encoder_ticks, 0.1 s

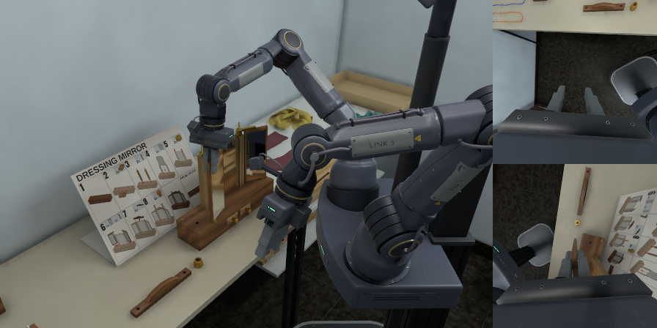R joints 16 40 56 89 -45 76 -17, 485 -72 304, 6 15 -99, 91 -40 -1, 10. L joints 12 -16 10 116 -26 62 -36, 347 322 376, 32 13 -94, -58 -76 -30, 38. Torso joints 578. Base. Camera 398 975 983, -1 -84 -54, -100 1 0
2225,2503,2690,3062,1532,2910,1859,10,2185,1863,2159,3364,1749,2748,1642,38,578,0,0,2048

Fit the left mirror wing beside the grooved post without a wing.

2229,2552,2709,2932,1516,2993,1719,0,2185,1863,2159,3365,1749,2747,1642,38,578,0,0,2048
